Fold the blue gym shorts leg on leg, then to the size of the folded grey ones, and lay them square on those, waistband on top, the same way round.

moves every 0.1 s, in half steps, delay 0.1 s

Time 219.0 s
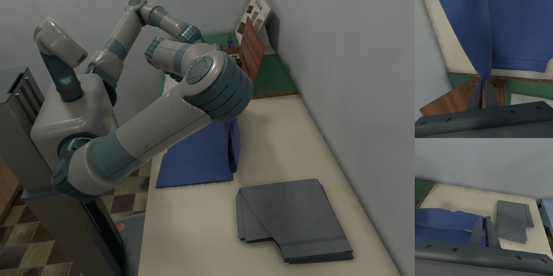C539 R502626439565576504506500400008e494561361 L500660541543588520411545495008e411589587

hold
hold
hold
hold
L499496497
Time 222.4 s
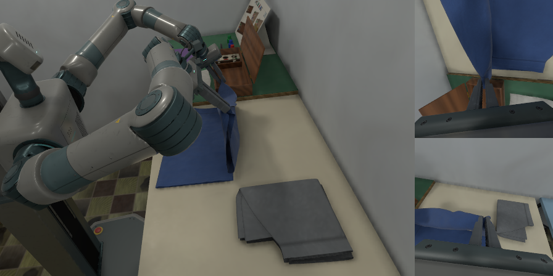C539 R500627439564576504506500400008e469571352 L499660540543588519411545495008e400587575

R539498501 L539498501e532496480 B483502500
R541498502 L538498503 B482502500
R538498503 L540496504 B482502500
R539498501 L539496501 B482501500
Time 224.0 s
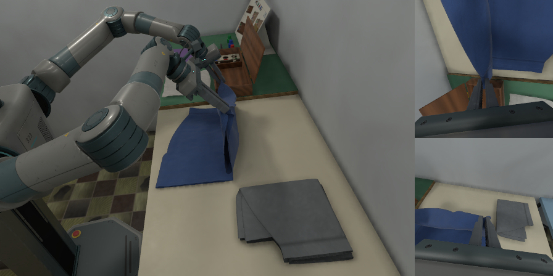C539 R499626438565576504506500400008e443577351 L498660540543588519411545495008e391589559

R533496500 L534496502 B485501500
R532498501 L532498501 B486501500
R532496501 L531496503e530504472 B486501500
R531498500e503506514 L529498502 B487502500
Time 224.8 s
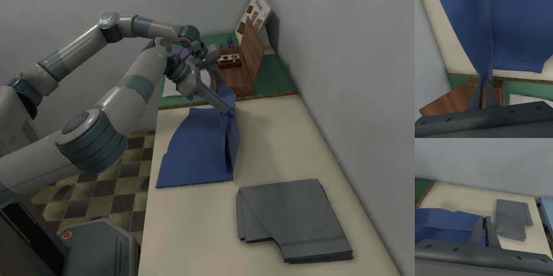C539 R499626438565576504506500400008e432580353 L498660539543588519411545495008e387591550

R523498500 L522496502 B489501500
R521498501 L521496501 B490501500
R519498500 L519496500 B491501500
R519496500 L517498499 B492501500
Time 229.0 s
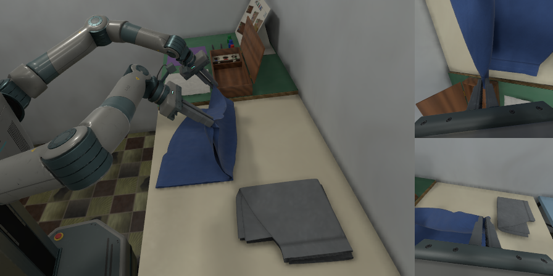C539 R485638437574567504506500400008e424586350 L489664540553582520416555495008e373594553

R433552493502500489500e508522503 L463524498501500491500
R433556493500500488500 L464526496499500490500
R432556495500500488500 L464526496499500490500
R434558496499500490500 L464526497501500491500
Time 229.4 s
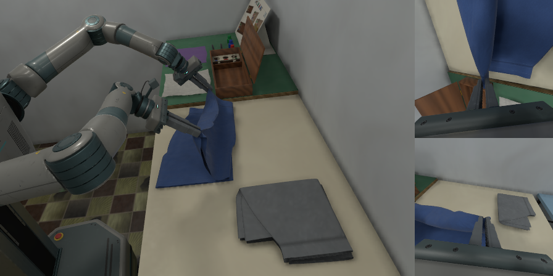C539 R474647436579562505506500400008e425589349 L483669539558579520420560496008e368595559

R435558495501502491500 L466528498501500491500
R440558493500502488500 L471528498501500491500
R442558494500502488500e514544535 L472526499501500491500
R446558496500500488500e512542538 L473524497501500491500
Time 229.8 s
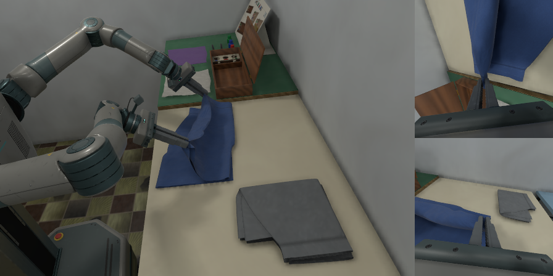C539 R463658436583556505506500400008e428596354 L477674539562576521423564496008e363598564

R447558495499500490500e510544540 L475524498501500491500
R449556494501500491500e509548539 L478524498501500491500
R454552495501500491500e508550536 L481522497501500491500
R457550497501500491500e507550538 L481520497501500491500
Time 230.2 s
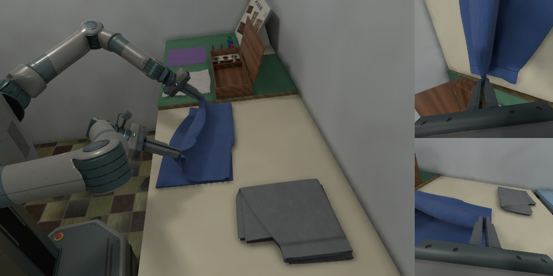C539 R454668435586551505506500400008e429604360 L473679539566572521427568496008e360602567

R463546495501502491500e505550536 L482518498501500491500
R464542497500502493500e504546535 L484514495500500493500e497516505
R470536495500502493500e502544530 L488514497500500493500
R473532497500500493500e502536527 L488512497
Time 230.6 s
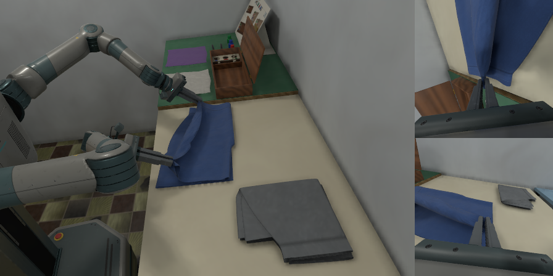C539 R447677435589546505506500400008e430612367 L470683539570568521431572496008e357606570

R478528498 L489510498500500496500
R482522498500500496500 L492506497
R488512497
L497500498501500498500
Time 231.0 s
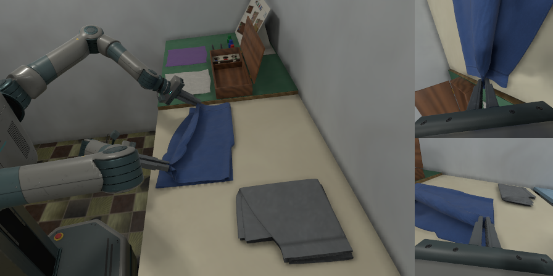C539 R443683435590543505506500400008e430619372 L469685539572566521433574496008e356609571

hold
hold
hold
hold
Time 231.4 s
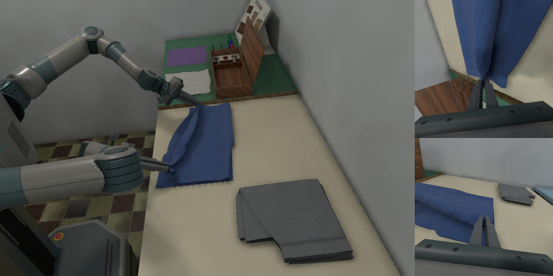C539 R442683435590543505506500400008e430619372 L469685539572566521433574496008e356609571

hold
R499498497
R499500497
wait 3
R495500497500500496500 L497500498
R489504495500500493500e500506519 L496502500
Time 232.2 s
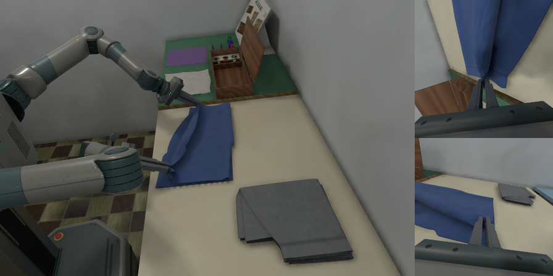C539 R443684435590542505505500400008e430619372 L469685539572566521433574496008e356609571

R482512495500500488500e493482552 L493506500501498498500
R480514494500500486500e482450593 L491508499
R476518492501500484500e470432623 L488512500499500497500
R478512491500502481500e458428641 L490508501500500496500
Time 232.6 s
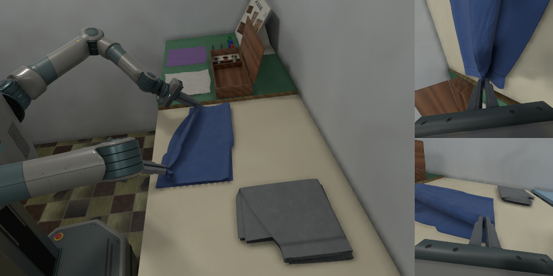C539 R440686434594534506507500400008e428613386 L467687539573565522434575496008e355611571

R477516488501502484500e449444641 L488510500
R481512488501502484500e444464630 L489510498
R486508489501502487500e453478601 L492508497501500498500
R488506493499504490500e465494570 L494506498
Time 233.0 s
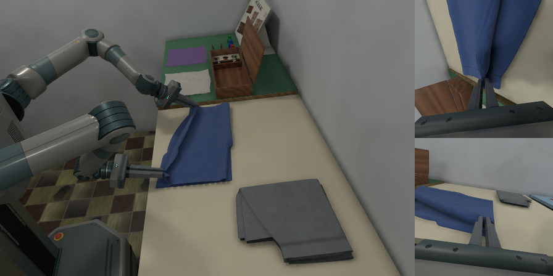C539 R437689433597525506507500400009e421607404 L466689539574564522435576496008e354612572

Re482496536
hold
R498498496500500500500
hold
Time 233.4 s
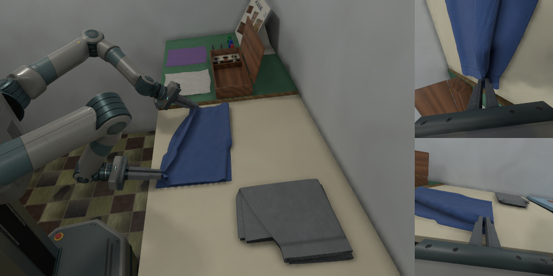C539 R436689433597522505505500400009e416606414 L465690539574564522435576496008e354613572

hold
R506490499500500504500e512488474 L503492499
R516480501500502507500e522478450 L507484500
R529468502500502512500e529464424 L514476500501500503500
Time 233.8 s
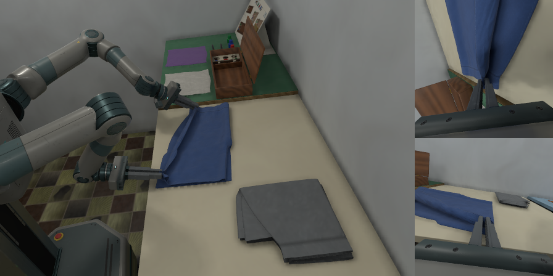C539 R436689433597523505506500400009e417605413 L466690539574564522435576496008e354613572

R537460505499500516500e532454404 L518470497
R543452506500498519500e535446385 L523466498500500504500
R550444508501498522500e525438381 L523464498500498504500
R558436506501498522500 L527458498500498504500
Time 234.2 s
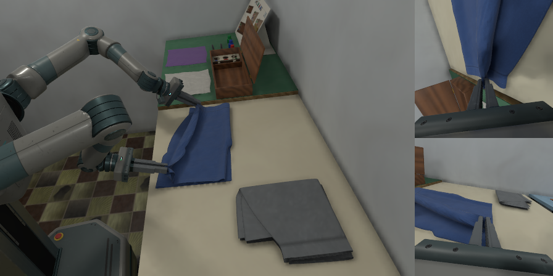C539 R443682434595532504505500400008e422598398 L469685539573565522434575496008e356610571

R562428506499500521500e506426386 L527458498500500504500
R570420506501498522500e500434377 L532454499501500506500
R572416505501500522500 L533454500500500507500
R578412504499498521500 L537454497500500507500
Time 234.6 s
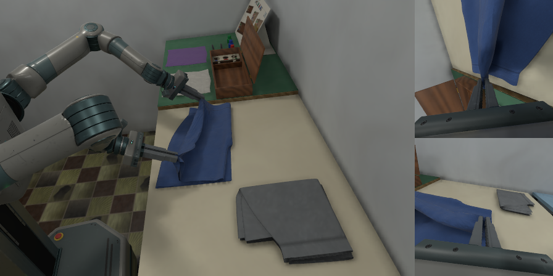C539 R455670435589545504505500400008e423585378 L475678539570568522431573496008e359605568

R578408504500498519500e476434421 L538454500498500506500
R581406506500498514500e475442435 L538454500500500504500
R582408504500500512500e477452450 L540456499500500504500
R585412504500500507500e482466465 L542460498501500506500
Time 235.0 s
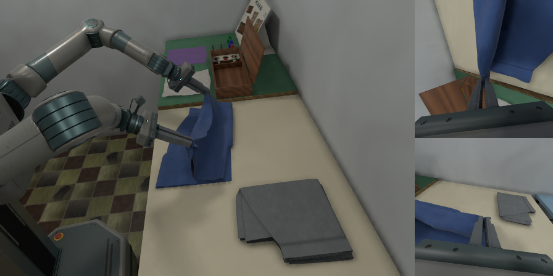C539 R469655436584554504505500400008e420573363 L482671540568570521429570496008e363599564

R583416503e484472476 L542460498500500507500
R581422503e489482484 L542462498500500507500
R577426501e494488491 L539466498
R573438501e497494498 L536472499500500504500
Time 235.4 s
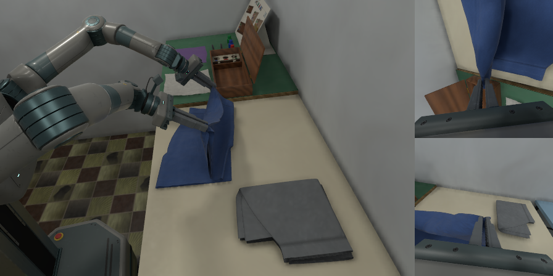C539 R484641437582557504505500400008e416567358 L489665540565573521426567496008e368595559

R568446500e501500503 L533476500500500504500
R561456501e503504507 L531482500501500506500
R556464502e505508508 L529484499501500506500
R547472501e505508510 L524488499
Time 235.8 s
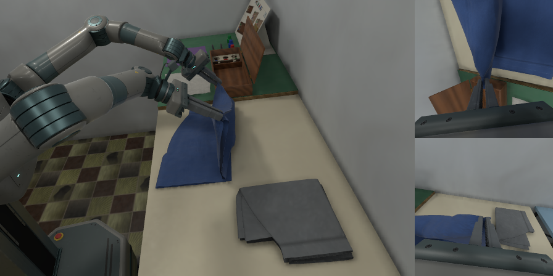C539 R496632438582557504505500400008e416566358 L495661540562575521423564496008e373594554

R540478499e505510510 L520490498500500504500
R533482500 L517490499
R526486500 L514492500
R514490500 L508494498
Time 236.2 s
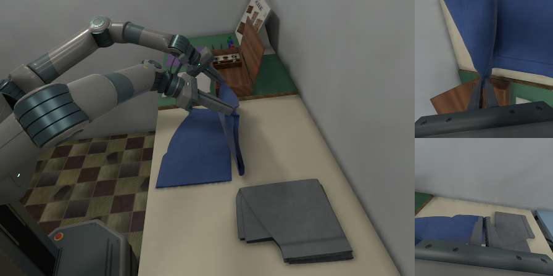C539 R503628438582556504505500400008e416567359 L500660540560577521422562496008e377594550

R506494499501500498500
hold
hold
hold
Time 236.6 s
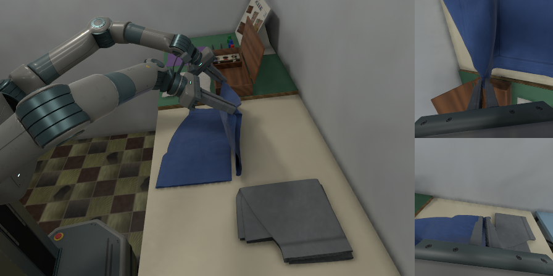C539 R505627439583556505505500400008e416567359 L500660540560577521422562496008e378594549

hold
hold
hold
hold
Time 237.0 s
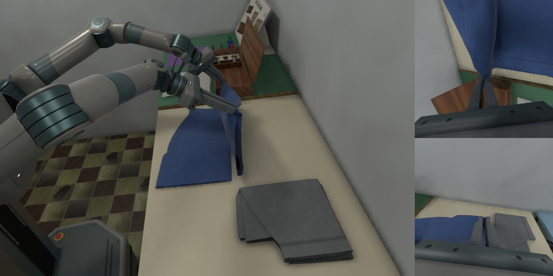C539 R505628439583556505505500400008e417568359 L501660540560577521422562496008e378594549

hold
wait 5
R495502497 L497498498501500503500
R492506497 L494498498
R489510495501500498500 L492500497
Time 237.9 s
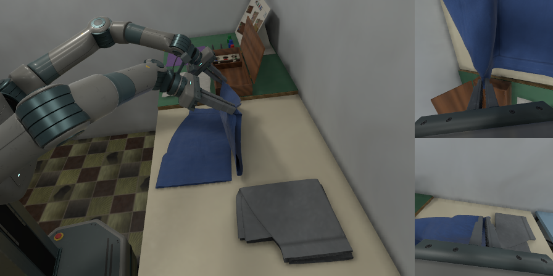C539 R505628439583556505505500400008e417568359 L500660540560577521421562496008e378594549

R486510496 L490502496501500498500
R482512495499500497500 L488504497499500497500
R477516495499500497500 L485504498499500497500
R470518495 L481506497499500497500
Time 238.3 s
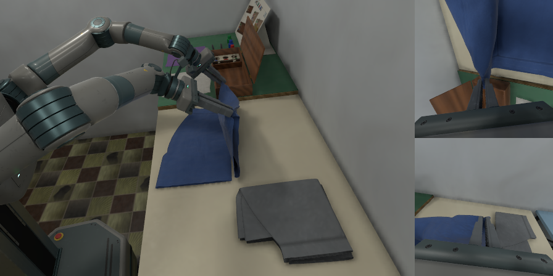C539 R502630438583555505506500400008e417568359 L499661540560577521422562496008e377594550

R465520495501500498500e501502498 L476506497500500496500
R457522494501500498500 L472508496
R449524494500500496500 L466510498500500496500e482498517
R444530495 L464514497
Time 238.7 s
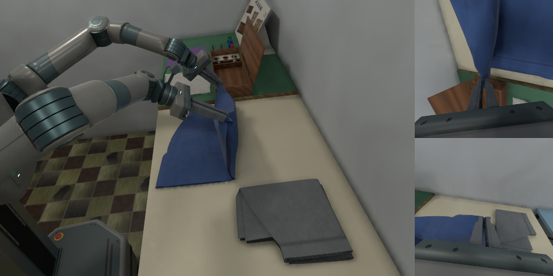C539 R496634438584554505506500400008e417568358 L495662540562576521423564496008e374594553

R441534496 L462516497500500496500
R439540495499500497500e506510509 L462518497500500496500
R439546495e509512513 L462520497500500496500
R438552494500500496500e511518516 L462522497500500496500
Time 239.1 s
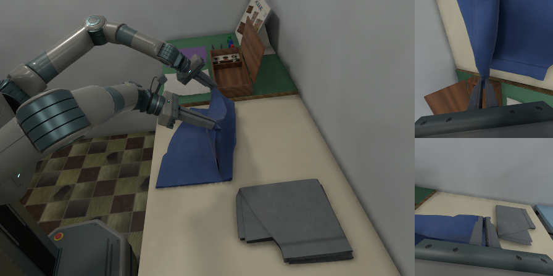C539 R486641437585552505506500400008e417569357 L489666540564574521425566496008e370594557

R438554494e514524518 L462524497500500496500
R436556493500502496500e515528521 L462528497500500496500
R436558493e516530527 L464528497500500496500
R435560495500500496500e516534531 L464528497500500496500
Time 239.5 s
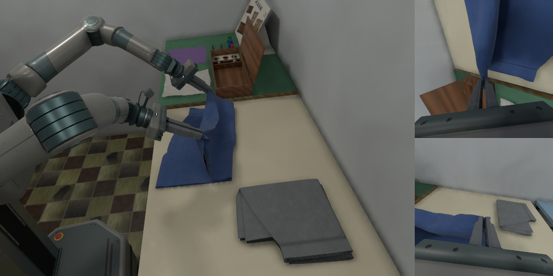C539 R474652436587550505506500400008e420573361 L482671540566572522427569496008e364597562

R437560496e516536534 L466528498500500496500
R438562494499500497500e518542535 L468528499500500496500
R440560493499502497500e518546539 L471526498500500496500
R442562494500502496500e518550542 L472526496500500496500
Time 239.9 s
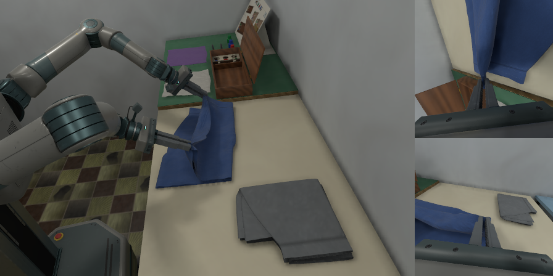C539 R465662436587548505506500400008e422577365 L477676540568570522429570496008e362600565

R445562494e516552546 L473526497500500496500
R448560493500500496500 L474526496500500496500
R450558492 L476524497500500496500
R453554492499500497500 L479524496500500496500
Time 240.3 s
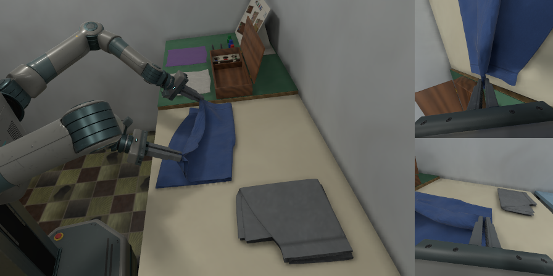C539 R454674435589546505506500400008e425588375 L472681539570568522431573496008e358604568

R457550494499500497500e510552537 L481522497
R462544493499500497500e506548535 L482520498499500497500
R467540493500500496500e505544534 L481518500500500496500
R471534494 L486516500
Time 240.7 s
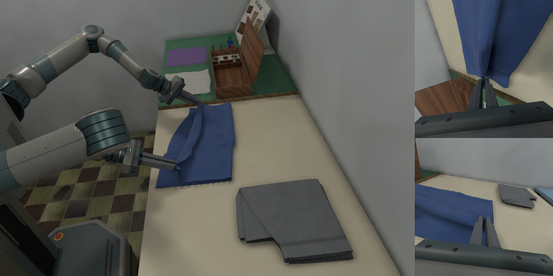C539 R448682435589544505506500400008e426595379 L469685539572566522433574496008e357607570

R475530494 L487516499500500496500
R480524494 L489514498
R484522495501500498500 L489510498499500497500
R487516494 L491508499499500497500
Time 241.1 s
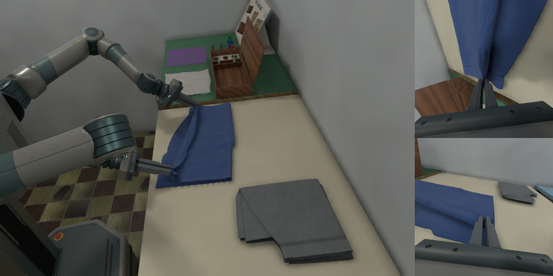C539 R444687434590543505506500400008e427602383 L467688539573565522434575496006e355610571

R489514495 L492506497
L494504498
L497500498
hold
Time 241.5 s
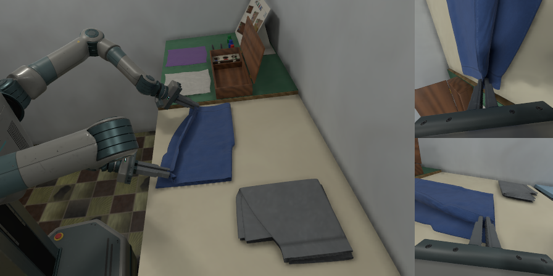C539 R443689434590543506506500400008e427605385 L466690540574564522435576496006e355612572

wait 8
R497498498501500498513 L499494497501500498512
R497498498501500498531 L498492499501500498524
R495498497 L495492497
R492498497 L492490497
